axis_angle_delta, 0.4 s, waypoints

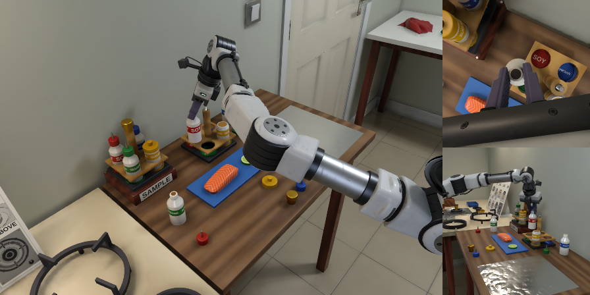R 937 -66 173, 38 24 -89, 53 -85 -1, 20. Base. Camera 300 578 735, 50 -61 -62, -80 -60 -5

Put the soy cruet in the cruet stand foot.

position: 3.9 -3.4 -1.3; rotation: 0.56 -0.83 0.00 0.5; gripper: 1.0
base: 0.0 0.0 0.0
